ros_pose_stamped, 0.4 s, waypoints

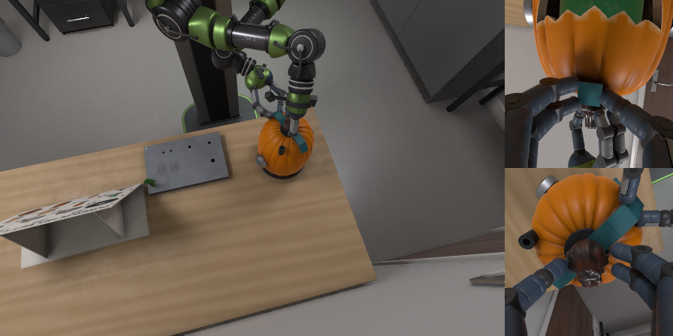R 480 190 256, -1 0 -100, -95 31 1, 44, tips 0 -31 145, 12 30 146, -12 30 147. L 406 160 217, 91 22 -34, -23 97 0, 18, tips 0 19 145, 12 -18 146, -12 -15 146. Base. Camera 851 -20 959, -35 9 -93, 23 97 1
right_pose: {position: {x: 0.4796, y: 0.1905, z: 0.2560}, orientation: {x: 0.588, y: -0.809, z: -0.003, w: 0.007}}
right_gripper: {position: 0.0440}
right_thumb: {thumb_x: 0.0000, thumb_y: -0.0311, thumb_z: 0.1449}
right_index: {index_x: 0.0115, index_y: 0.0299, index_z: 0.1462}
right_middle: {middle_x: -0.0115, middle_y: 0.0301, middle_z: 0.1466}
left_pose: {position: {x: 0.4065, y: 0.1598, z: 0.2171}, orientation: {x: -0.096, y: 0.813, z: 0.068, w: 0.570}}
left_gripper: {position: 0.0179}
left_thumb: {thumb_x: 0.0000, thumb_y: 0.0188, thumb_z: 0.1451}
left_index: {index_x: 0.0115, index_y: -0.0176, index_z: 0.1458}
left_middle: {middle_x: -0.0115, middle_y: -0.0148, middle_z: 0.1458}
base: {forward: 0.0000, left: 0.0000, turn_left: 0.000}

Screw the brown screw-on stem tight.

right_pose: {position: {x: 0.4817, y: 0.1910, z: 0.2561}, orientation: {x: 0.847, y: -0.532, z: 0.002, w: 0.003}}
right_gripper: {position: 0.0454}
right_index: {index_x: 0.0115, index_y: 0.0302, index_z: 0.1462}
right_middle: {middle_x: -0.0115, middle_y: 0.0302, middle_z: 0.1466}
left_pose: {position: {x: 0.4071, y: 0.1600, z: 0.2165}, orientation: {x: -0.096, y: 0.813, z: 0.068, w: 0.570}}
left_gripper: {position: 0.0029}
left_thumb: {thumb_x: 0.0000, thumb_y: 0.0082, thumb_z: 0.1415}
left_index: {index_x: 0.0115, index_y: -0.0057, index_z: 0.1410}
left_middle: {middle_x: -0.0115, middle_y: -0.0081, middle_z: 0.1437}
base: {forward: 0.0001, left: 0.0000, turn_left: 0.000}
